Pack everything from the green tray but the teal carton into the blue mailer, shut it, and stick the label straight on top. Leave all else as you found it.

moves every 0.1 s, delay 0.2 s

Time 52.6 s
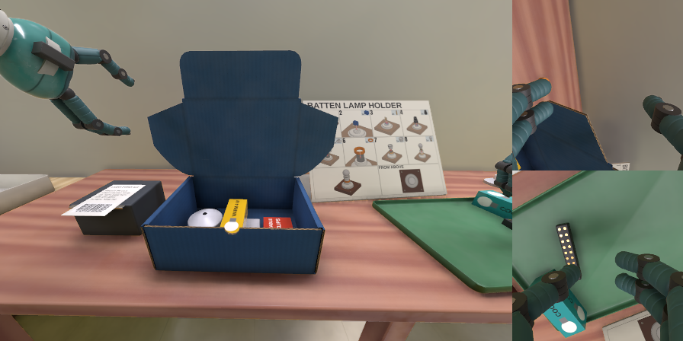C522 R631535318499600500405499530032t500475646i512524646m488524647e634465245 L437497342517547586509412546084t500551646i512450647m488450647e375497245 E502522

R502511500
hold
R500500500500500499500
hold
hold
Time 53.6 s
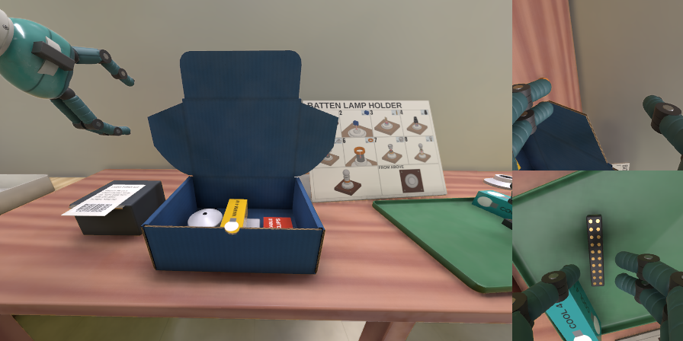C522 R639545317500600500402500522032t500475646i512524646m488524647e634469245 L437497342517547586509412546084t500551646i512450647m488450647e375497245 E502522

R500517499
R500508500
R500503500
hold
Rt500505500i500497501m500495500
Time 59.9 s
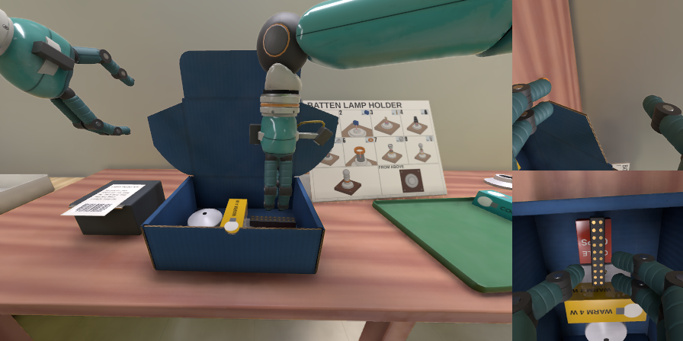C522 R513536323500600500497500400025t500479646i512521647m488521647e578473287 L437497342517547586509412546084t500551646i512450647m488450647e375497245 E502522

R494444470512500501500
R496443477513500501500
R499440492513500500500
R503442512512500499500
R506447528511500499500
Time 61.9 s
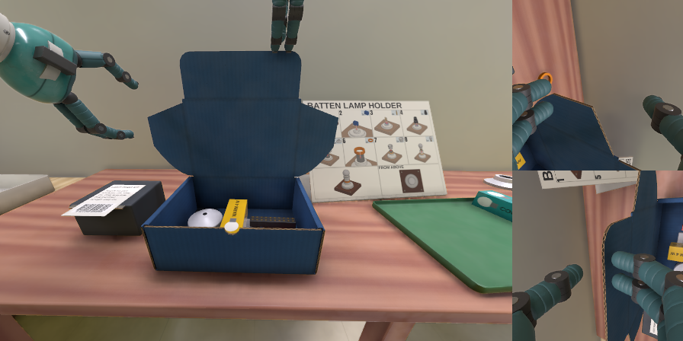C522 R515473343501585553497553415026t500478646i512521647m488521647e580441282 L442501339522547585512412546084t500551646i512450647m488450647e375499243 E502522

R499514501t500506500i500495500m500494500 L536527475500516500500
R500507501t500506500i500495500m500494500 L534526476500515500500
Rt500506500i500495500m500494500 L531524478499514500500e501508495
Rt500506500i500495500m500494500 L523521484499511500500e501505497
Rt500506500i500495500m500494500 L514519490500507500500e501506496
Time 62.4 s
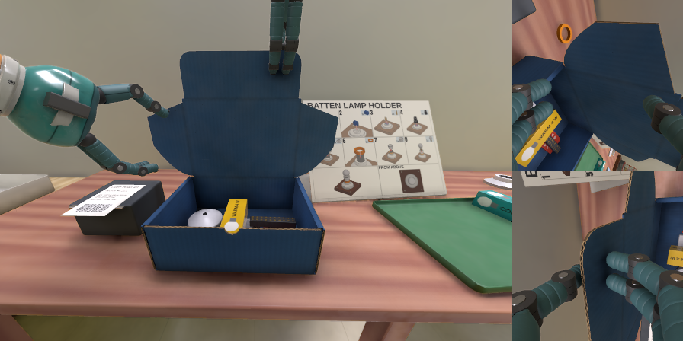C522 R515480343501585553497553415012t500485646i512515647m488514647e581444283 L460514326545548575525412541084t500551646i512450647m488450647e376506239 E502522

Rt500501500i500495500m500498499 L507517494500504500500
Rt500502499i500499499m500497498 L504515497
Rt500507497i500496498m500493497 L502513499
Rt500512494i500493496m500490496 L501513499
Rt500514493i500490495m500487495 L500509500
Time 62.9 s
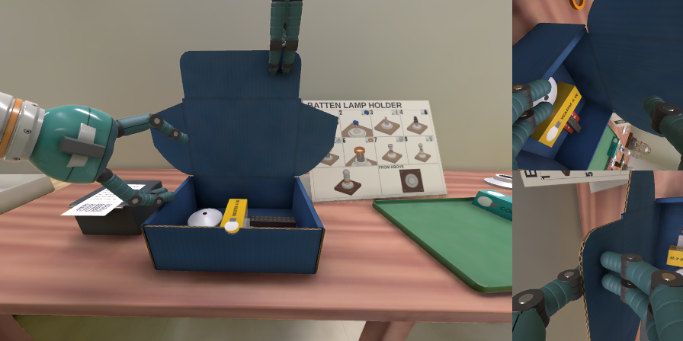C522 R515480343501585552497552415005t500488646i512511647m488511647e581444283 L466523322552548571529413539084t500551646i512450647m488450647e377509238 E502522

Rt500512494i500490496 L500508501i500497499m500497499
Li500495499m500494499
L501506501500500499500i500493499m500492499
R500499501501500500500 Lm500490499
Li500492500m500489499
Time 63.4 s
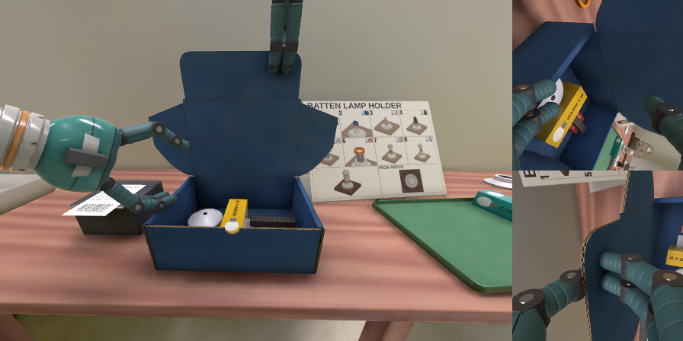C522 R515480343501585552498552415001t500492645i512510646m488510647e581444283 L466525322551549570530413539078t500551646i512455647m488457647e377510237 E502522

Li500491500m500488499
L500506501i500490500m500487499
Lm500486499
Li500489500m500485499
L500507501i500489499m500485498
R500498502 Li500488500m500485498
Li500488499m500485497
Lm500485497
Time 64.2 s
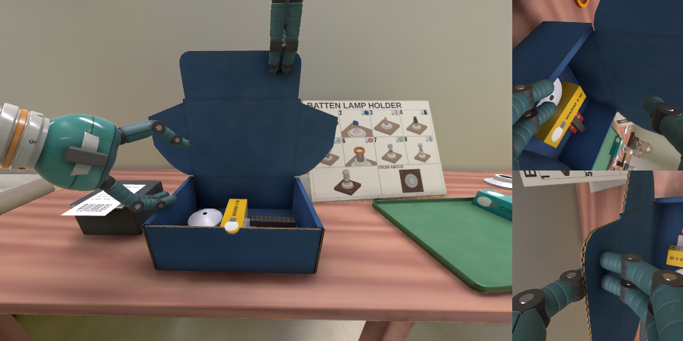C522 R515480343501585552498553415001t500492645i512510646m488510647e581444283 L467524322552549570529413539081t500551646i512453646m488453647e377509237 E502522

Li500488499m500484497
Li500487499
R500499499503500500500 Lm500484497
R500500495508500500500 Lm500484497
R500501492513500500500 L500508500m500484497
R500502489517500500500 Li500487500m500484497
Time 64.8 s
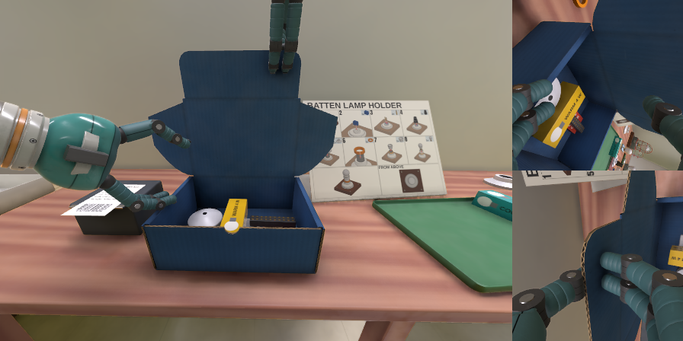C522 R515480343501583556498556418002t500491645i512510646m488510647e582444283 L467524322552549570529413539083t500551646i512451646m488452647e377509237 E502522

R500503488519500499500 Lm500484497
R499505488519500499500 Lm500484497
R499507488518500500500 Li500487499
R499509487515500500500
R499513487512500500500e500505502 Li500487499
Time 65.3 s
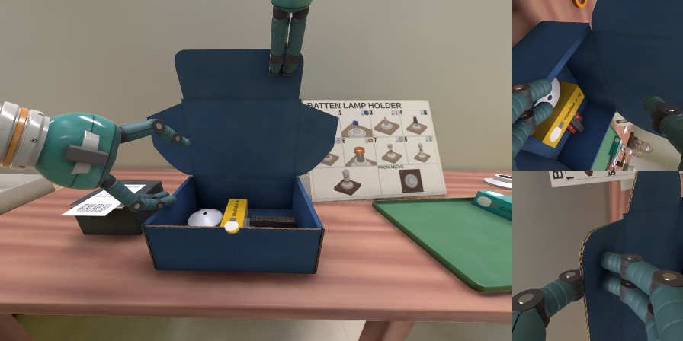C522 R514482337502561579499579439003t500490645i512510646m488510647e587446282 L467524322552548571529412538084t500551646i512451647m488450647e377510237 E502522

R499517488509500500500
R499521489506500500500
R499524491505500500500
R499526494505501499500i500495498m500493497
R499526497506501499500 Li500486498
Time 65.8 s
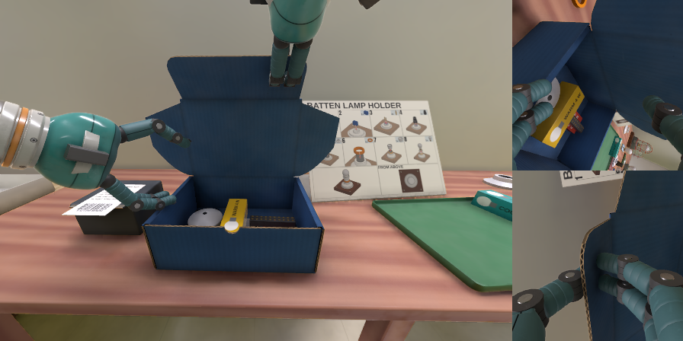C522 R514486330501547588498588453000t500491645i512507645m488507646e587448283 L467524322552548571529412538084t500551646i512451647m488450647e377509238 E502522

R499524500505500499500
R500522502504500499500t500510496i500494497m500491496
R499516503503500499500
R499510503
R500506502499500500500t500509497i500492496
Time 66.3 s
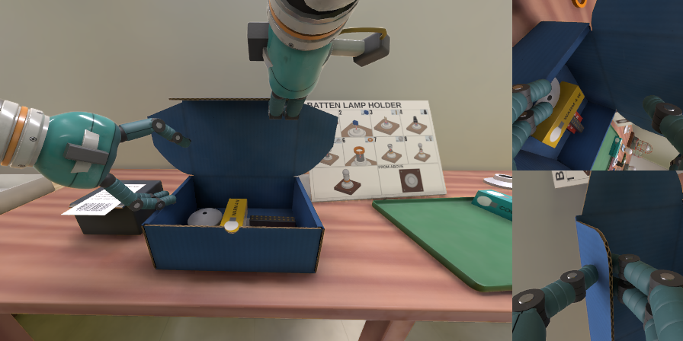C522 R514496329502537593499593463000t500493643i512508646m488508647e584456285 L467523322552548570530413538084t500551646i512450647m488450647e377509238 E502522

hold
L499509500
R499503502t500507498i500493497m500491496
R499499501t500502499i500497499m500497499 Lm500486498
R500493500t500499500i500501500m500501500 L499508500
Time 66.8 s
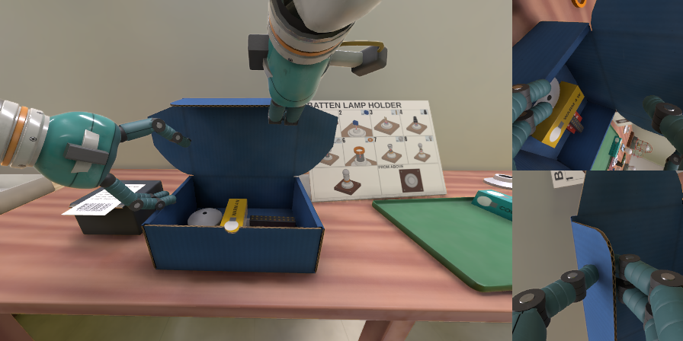C522 R514497329502536593498593464000t500493644i512509646m488508647e584457285 L467523322552548570529412538084t500551646i512450647m488449647e377509238 E502522

R500490499t500498500i500502500m500502500 L499506500
R500488500t500497500i500503500m500503500 L499505500m500487498
R500487501t500496500i500505500m500504500 L499501500
R501487501t500487500i500511500m500512499 L499497499i500488499m500489498
R507489501t500476500i500519500m500519499 L499490498i500490499m500491498
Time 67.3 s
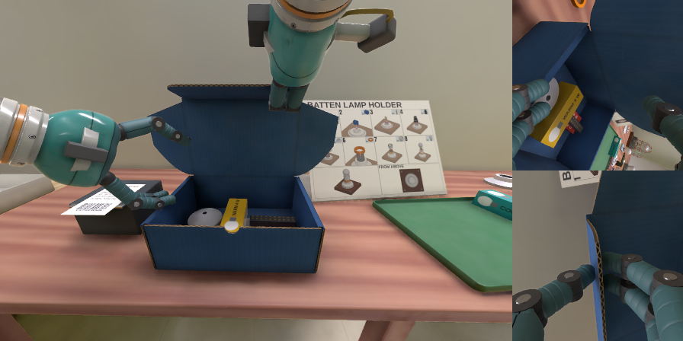C522 R514492328502537593498593463004t500489644i512511646m488511647e585454285 L467523322552548570529412539086t500551646i512448646m488447647e377509238 E502522

R515492501499499499500t500467499i500525500m500525499 L498482499i500493499m500496499
R529496501498497500500t500471500i500528500m500528500 L491472506500496500500i500503500m500503500
R542501501498496500500t500481501i500522500m500522500 L481467513500491500500i500510501m500510502e494480508
R549507505497495500500t500492501m500514500 L471470520500487500500i500511501m500510502
R549510511496495499500 L464474526501484500500m500508501
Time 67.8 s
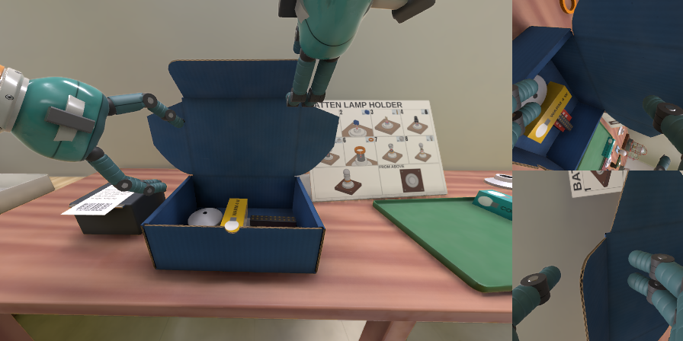C522 R523487329500539592500592461069t500454645i512540647m488540647e593450281 L464513323549548572527413540093t500551646i512440646m488440645e376505240 E502522

R547515517496494499500 L461478529501483500500
R544518521496493500500 L461478529501483500500
R540518524496495500500 L465480530500483500500
R533514526497498500500 L471482531500484500500
R519509525498501500500 L482489528500487500500
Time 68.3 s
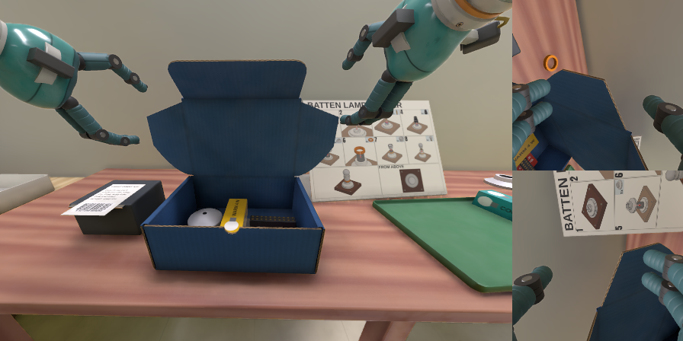C522 R550494338490545589505589455083t500449645i512549647m488550647e623452258 L442498339524547585513412546085t500551646i512449647m488450646e374497245 E502522

R507504521499503500500 L493496523500491500500
R501501512500503500500 L499500514500495500500
R500500504500502500500
hold
hold
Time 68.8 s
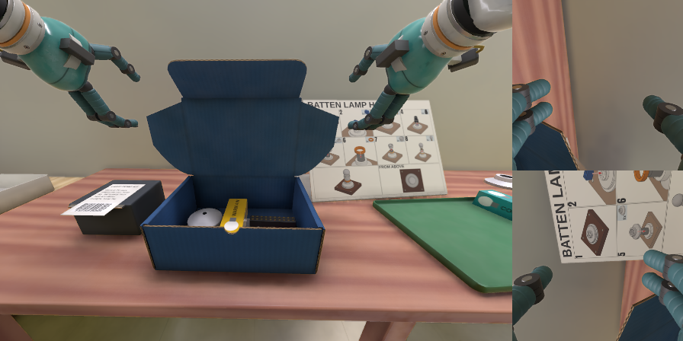C522 R555496346493547588503588453083t500449645i512549647m488550647e623453259 L437495349512547587506412547084t500551646i512450647m488450646e379497252 E502522

hold
hold
R500502500
R500503499 L500502500
hold
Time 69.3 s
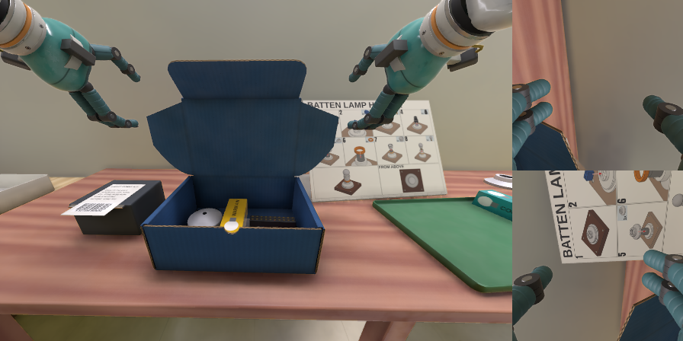C522 R555496346493547588503588453083t500449645i512549647m488550647e623453259 L437495349512547587506412547084t500551646i512450647m488450646e379497252 E502522

hold
hold
R498500509 L502500508
R496500517e491498510 L505500517
R494500524 L507500524e512498517
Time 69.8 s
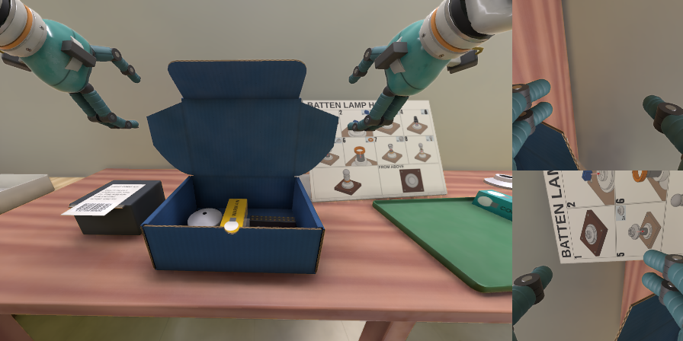C522 R555497346493547588503588453083t500449645i512549647m488550647e623453259 L437495349512547587506412547084t500551646i512450647m488450646e379497252 E502522

R493501525 L508500525
R492501514 L509500514
R491504501 L510505501
R490504494 L509504493
R491504493 L508504492
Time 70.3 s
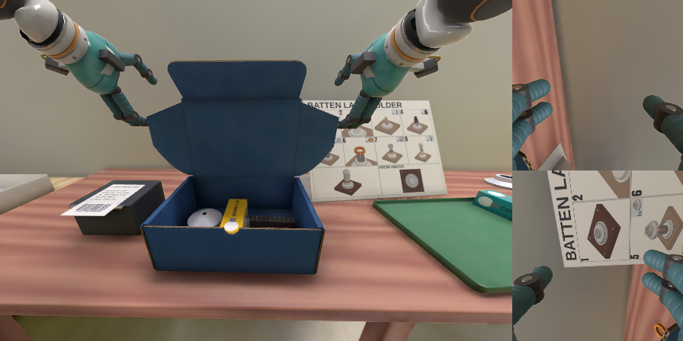C522 R552498356493547588503588453083t500449645i512549647m488550647e617453265 L441496358512548587506412547084t500551646i512450647m488450646e385497259 E502522

R495503495 L505503495
hold
hold
hold
R497503497m500501500 L502503497
R497506495 L503506494m500499500
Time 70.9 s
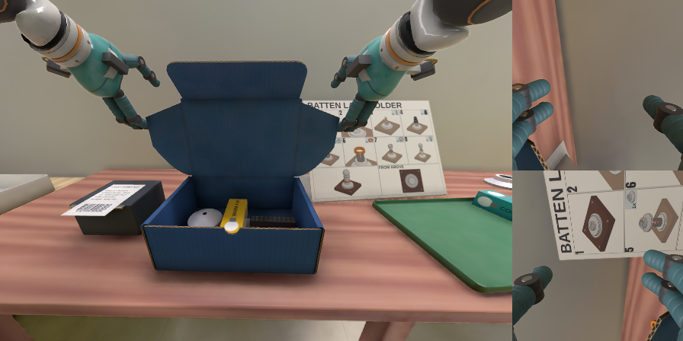C522 R549499353493547588504588453083t500449645i512549647m488549647e616454266 L443497356511547587507412547084t500551646i512450647m488451647e385499260 E502522

R496507492 L503507491m500498500
R495508489m500503499 L504508489
R494507485m500504499 L505508485m500496500
R494507481m500505499 L506507482m500495500
R492505480498500501500m500506499 L507505481499499499500
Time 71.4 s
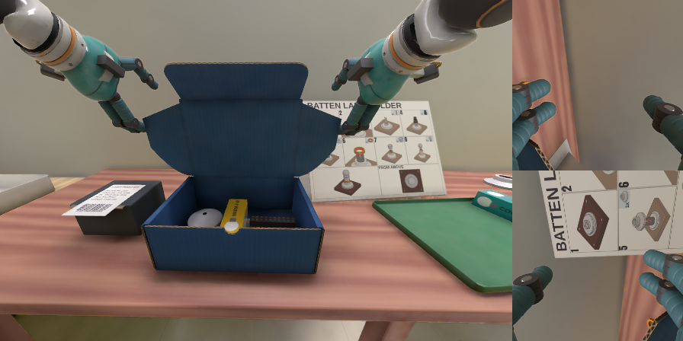C522 R549500351493547588505588453082t500449645i512549647m488547647e617455266 L443498353511547587507412547083t500551646i512450647m488453647e384500258 E502522

R490504482496501501500 L509505482497499499500m500495500
R487504485495501500500m500505500 L513504484495499500500m500496499
R485504486494501500500m500504500 L515504485494499500500
R483504487493500500500 L517505486493500500500
R480504488493498500500 L519505488493502500500
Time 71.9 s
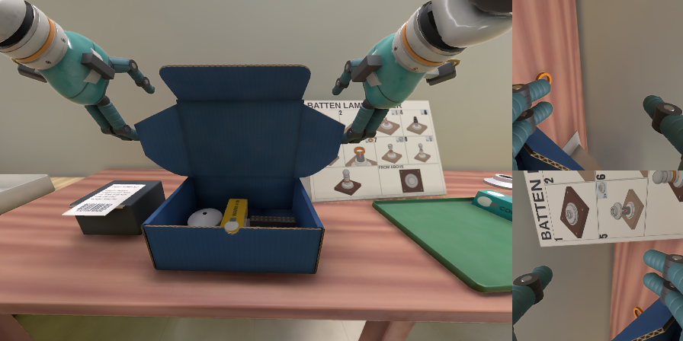C522 R545503341493552585505586449084t500449645i512549647m488551646e617454266 L447500343511551585508414551085t500551646i512450647m488449647e383500256 E502522

R477503491494496500500m500501500 L522503490494504500500
R477503493495494500500m500500501 L523502492495506500500
R479502496496490500500m500499500 L521502495496510500500m500501500
R482501498498485500500m500498500 L518502497498514500500
R486501498501483500500m500498500 L514501498500517500500m500502501
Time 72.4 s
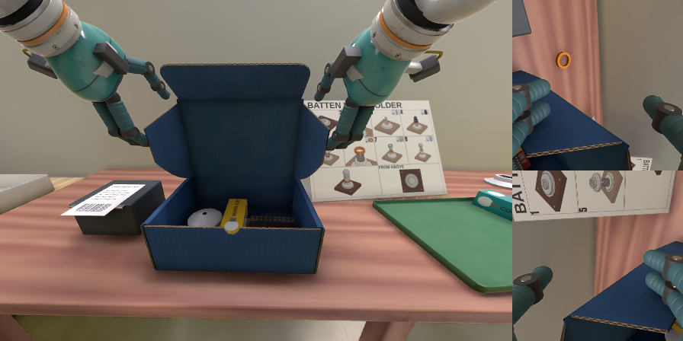C522 R535505335489561578509579440085t500449645i512549647m488553646e611452270 L457502337515561578512421560086t500551646i512450647m488448646e388500262 E502522

R489500497503482501500m500498500 L511500497503518499500
R492499496506483501500 L508498496506516498500
R494498496508485500500m500498500 L506498495508515499500m500501500
R495497495508487500500 L505497495508514499500m500501500
R495497495508488500500 L504497495508513499500m500502500
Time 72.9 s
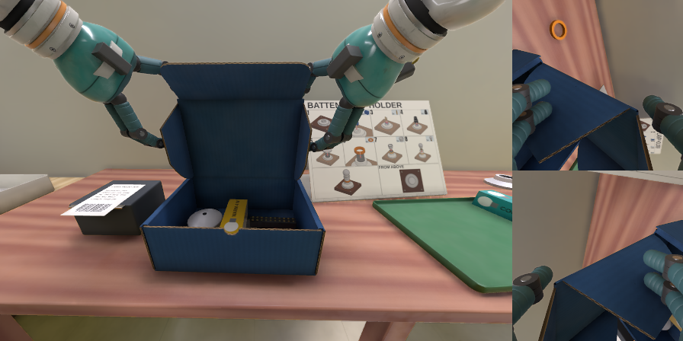C522 R527504334466559574526581447084t500449645i512549647m488552646e615453267 L464502335537559572529419552085t500551646i512450647m488449647e385500258 E502522

R498498497505492500500m500497500 L502498497505508499500e492498491
hold
Rm500496501 Lm500503500
hold
R499500500
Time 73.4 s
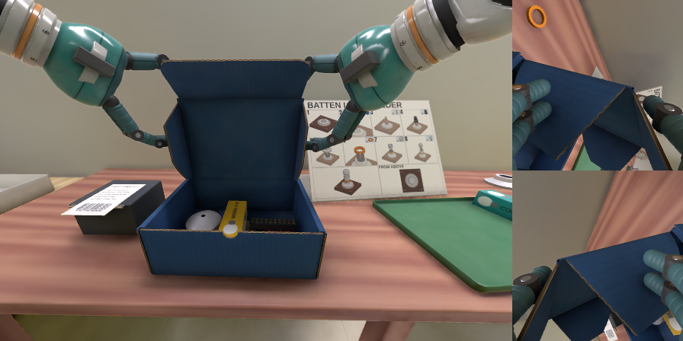C522 R525503332454551572535585462084t500449645i512549647m488551646e619454263 L466501334550551570536414537085t500551646i512450647m488449647e380499253 E502522

R498500497499499502500 L502500497499501499500m500504500
R497500493499497502500m500496500 L502501493499503498500
R497504488504496503500m500496500 L501504488504505497500
R498508483511495503500 L500508483511506497500
R499511479516495503500m500496500 L500512479515506497500
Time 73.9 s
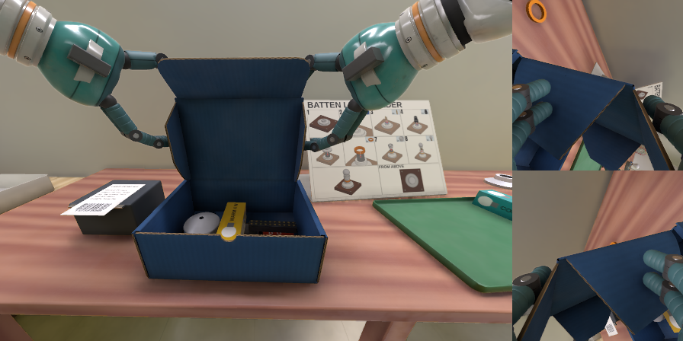C522 R525503330451551571534586462084t500449645i512549647m488551647e620454262 L467501332553550568536414536085t500551646i512450647m488450647e379499252 E502522

R499512479518495503500 L500513479517505496500m500502500
R499512483515496503500 L500512483515504496500
R499511487512497503500 L500510487512503497500m500501500
R499510489510498502500m500498500 L500509490510502497500t500499500
R499510490510498502500m500499500 L501510491510502497500m500500501
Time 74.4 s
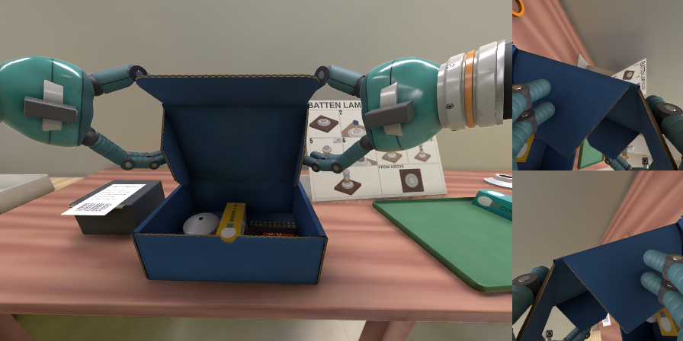C522 R524508321443529577533594489084t500448645i512549647m488549647e626471257 L467506322562529573534406508084t500552646i512450647m488452646e375509234 E502522

R499513489513497503500t500502501 L501513489513503497500t500498500m500499500
R499517488516497503500t500503501 L501516488515503496500e508522468
R499516489515498503500m500501500 L501516489514502496500e510521471
R499514492511498503500t500504500 L501513492511502497500e509515479
R499511496508499503500t500504500 L501510496508502497500e505509488
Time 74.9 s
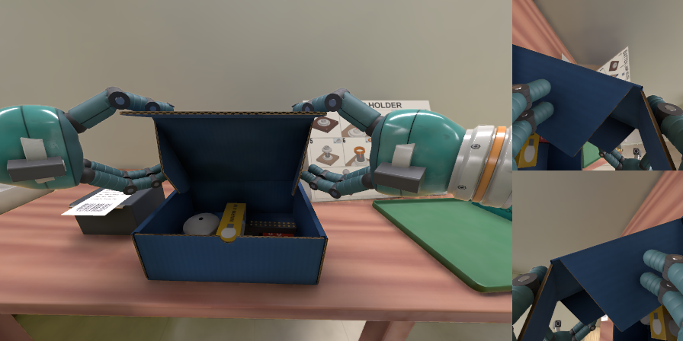C522 R523514314438508578529595513085t500447646i512549647m488548647e629488250 L467512316566508574528405485085t500552646i512450647m488451646e377518220 E502522

R499509498506499502500t500504500 L501509498506501498500
Rt500504500 L501512498507501498500t500497500
R500502501t500505500 L501515497508502497500
Rm500499500 L500516498505501498500
Rt500501500 L499514500t500495500m500500501
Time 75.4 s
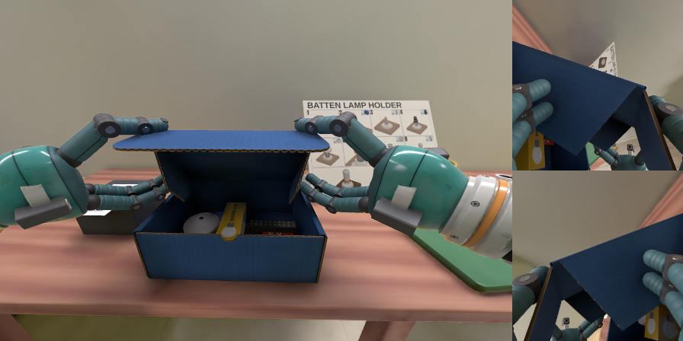C522 R523518312436498577526593524083t500450646i512549647m488552646e628499244 L468518313569492572523408468087t500554645i512450647m488450646e379522213 E502522

Rt500498500 Lt500493500
Rm500496501 L500506502t500492500
Rt500498500 L500505502t500490501
Rm500495501
Rt500499500m500494500 Lt500489501m500499499
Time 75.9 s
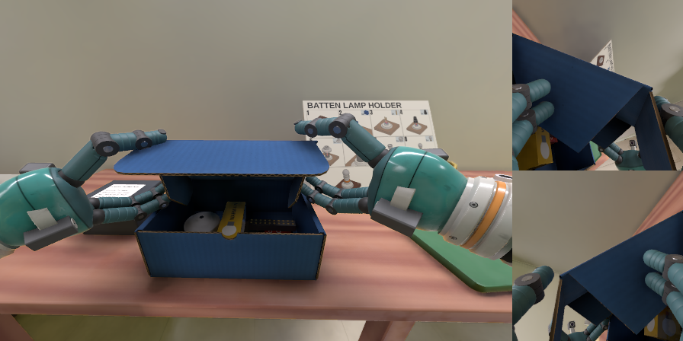C522 R523518312436498577526593524084t500450646i512549647m488553646e628499244 L468520312569490572523409466088t500556645i512450647m488451647e380523212 E502522

R504499501499501500500 Lt500488501
R513497500497502500500m500494500 L500506502t500487501m500499499
R521492500492504499500t500504500i500495500m500493500e513471495
R524487499484507498500e515454499 L500507502t500487500
R520485498482508497500t500504500e511453502 Lt500487500m500498499
R511490498486506497500 Lt500486500
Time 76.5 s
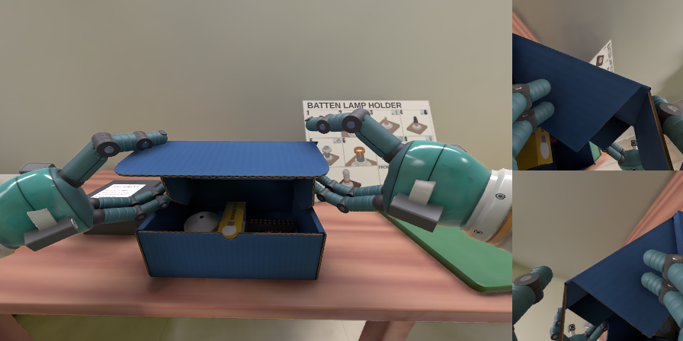C522 R528516312439503579528594518081t500450646i512549647m488548646e631493243 L468520312569490572522409465086t500554645i512450647m488451647e380523212 E502522

R505493500490505498500t500502500e502490501
R501494500492504499500t500499500i500498500m500497500e501515493 L499507503m500496500
R500497499494503499500t500507500i500492500m500493500e500539483 Lt500486500
R502498500t500501500i500498500m500499500e499536483 Lm500495500
Ri500501500m500502500e500518490
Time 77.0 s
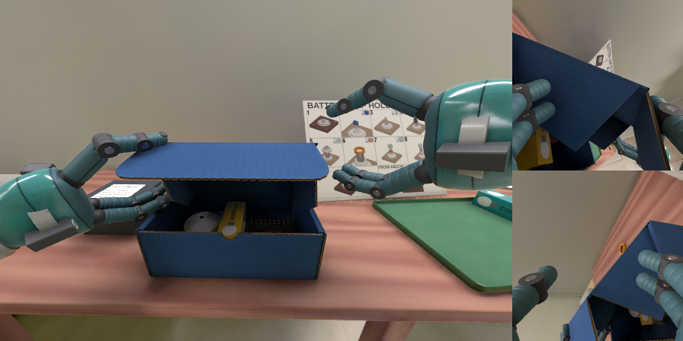C522 R534511311448524582532594492073t500454646i512544647m488544646e634482242 L468520312569490571522409465084t500552645i512450647m488452646e380523213 E502522

hold
hold
Lt500487501m500495499
Ri500501500
hold
hold
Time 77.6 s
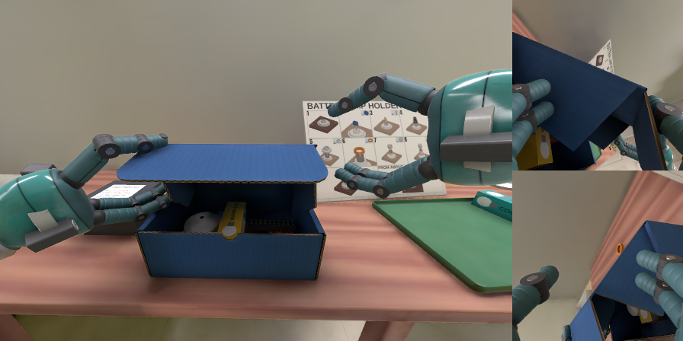C522 R534511311450526582532594490071t500455646i512543647m488543646e634492238 L468520312569490571523409465084t500551645i512450647m488451647e380523213 E502522

R500500502 Lt500488500
R500499502
Lt500489500
hold
hold
R501497507496502500500
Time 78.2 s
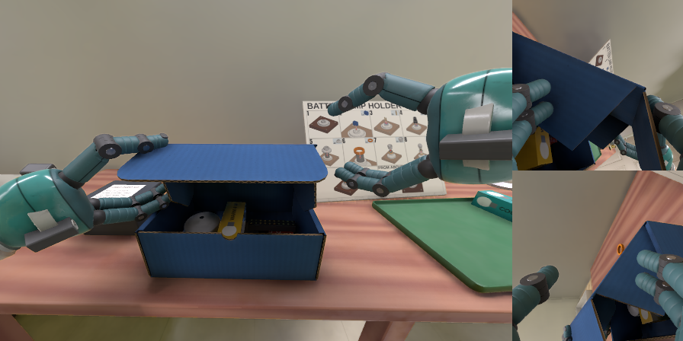C522 R534510311450526582532594490071t500455646i512544647m488543646e634492238 L468520312569489571522409465083t500550646i512450647m488450647e380523213 E502522

R501493513492504499500
R502489517487506498500
R503486517482508497500 Lt500490499
R502481513478510497500
R499477506476512496500
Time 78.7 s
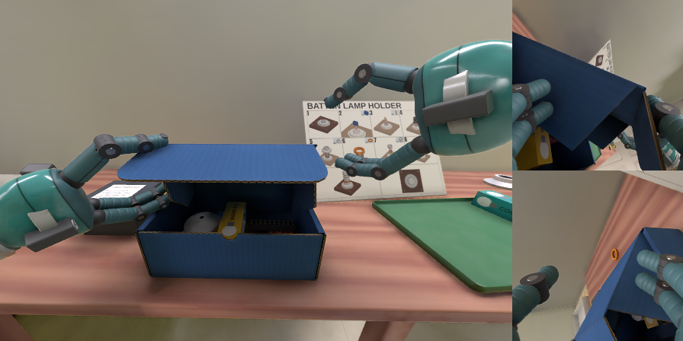C522 R535507316456538581532591474072t500455646i512544647m488543646e632485244 L468520312569489571522409465083t500550646i512450647m488450647e379523213 E502522

R492474496475512496500
R486472489475512496500 Lm500495499
R480473486475512496500 Lt500490500
R475477487474512495500 Lt500491500
R466485489474512495500
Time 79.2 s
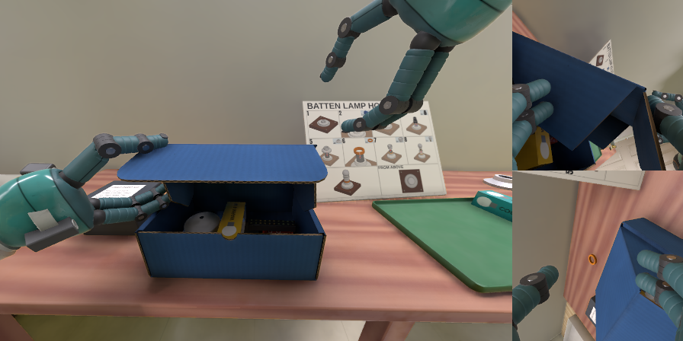C522 R532494315476573564527569433072t500455646i512544647m488543646e621466263 L468520312569490571523409465083t500550645i512450647m488450647e380523213 E502522

R457493492475512496500
R450501494475512496500
R446507495476512496500e432485524
R445516496478512496500e433490517
R446522497481511497500e437502512
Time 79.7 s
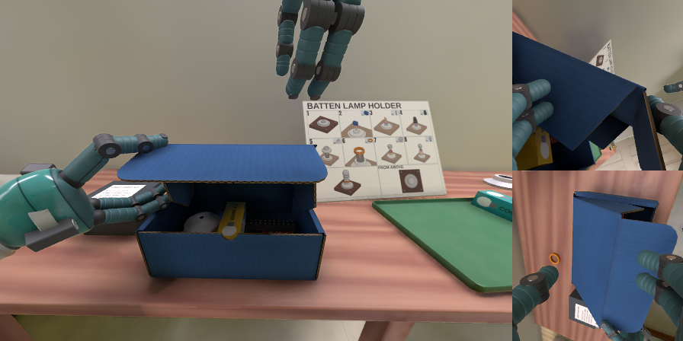C522 R512489309493596528512528405072t500455646i512544647m488543646e590454283 L468520312569490571523409465083t500550645i512450647m488450647e380523213 E502522

R454528499486507498500 Lt500491501
R464530500491504499500
R476525501495502500500 Lm500494498
R485517501498501500500 Lt500491500
R493509501
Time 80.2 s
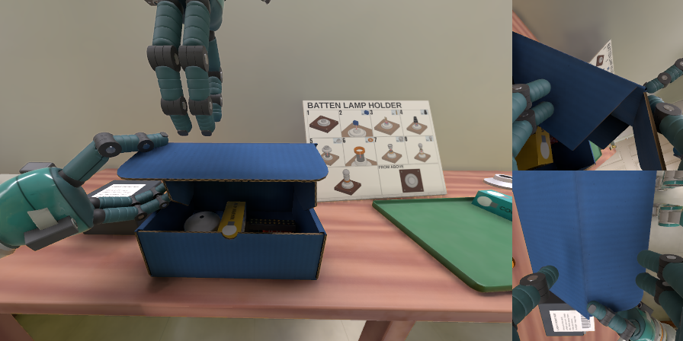C522 R488502306500600501499501400072t500455646i512544647m488543646e560456288 L468520312569490571523409465084t500551646i512450647m488451647e380523213 E502522

Lm500493499
hold
Lt500492500
R500502502 Lm500493499
R500508502
R500515501
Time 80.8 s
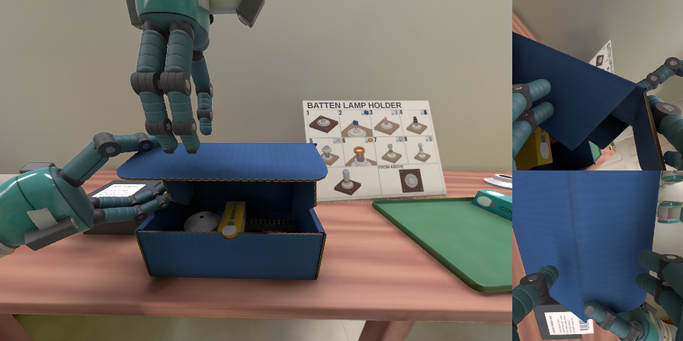C522 R485505306500600500498500400072t500455646i512544647m488543646e556458288 L468520312569490571523409465083t500551646i512450647m488451646e379523213 E502522

R500517501 Lm500492499
R500515502502500500500
R499514503508500500500 Lm500492500
R500514503514500500500 L499508502t500493500
R500513505513500500500 Lm500491499
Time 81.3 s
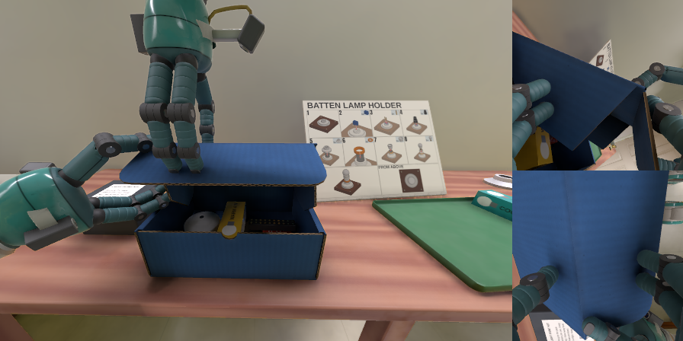C522 R485512307500600503498503400072t500455646i512544647m488544646e557462289 L468520312569490571523409465083t500550646i512450647m488451646e379522213 E502522

R500512508509501500500
R500512511505501500500 Lt500495500
R500511511502500500500 Lt500496500
R500511511 Lt500497500
R500511511 L499507503m500490498
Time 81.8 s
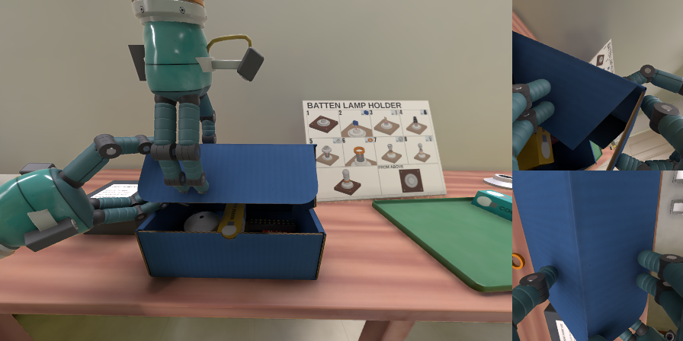C522 R485517310500598520498520402072t500455646i512544646m488544646e558463289 L468520312569490571523409465081t500548645i512450647m488451647e379522213 E502522

R500511509499500500500 Lt500498500
R500511507 Lt500499500
R500513504503500500500t500501500m500500501
R500514500506500500500 Lt500500501m500489497
R500515497508500500500e502502500 L500507502t500502500
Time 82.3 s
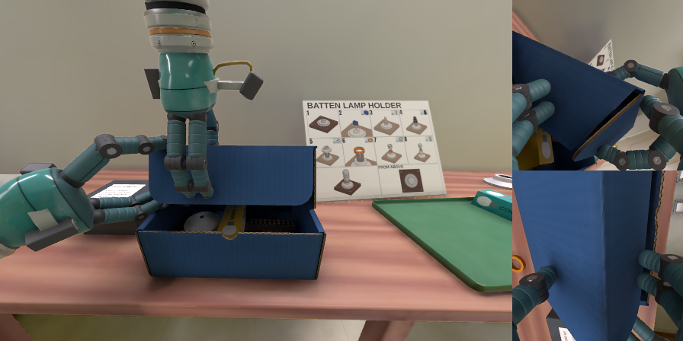C522 R485522314500598519499519402073t500454646i512545646m488545646e558466289 L467520312569490572523409465080t500548645i512450647m488452647e379522213 E502522

R500515497508501500500i500498501 Lt500503500m500488497
R500513497507501500500i500497500m500498500
R500511497505500500500t500501500i500498500m500499500 Lt500502500m500487498
R500508499t500505500i500496500m500497500
Rt500508500m500496500 Lm500487497
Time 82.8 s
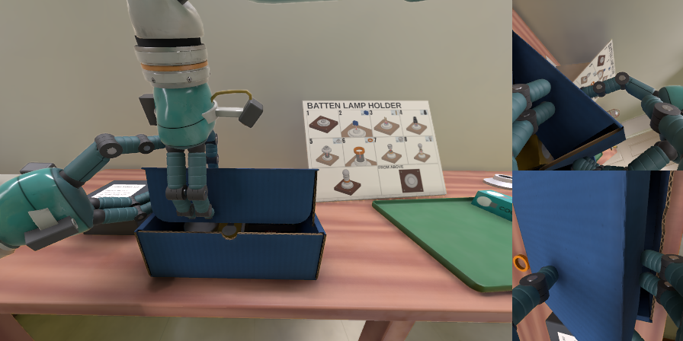C522 R485528312500595533498533405074t500454645i512546647m488546647e559468289 L467520312569491572523409466082t500550646i512450647m488452647e380523213 E502522

hold
Ri500496500 Lm500487497
hold
Rt500506500 L499505502
L499500502
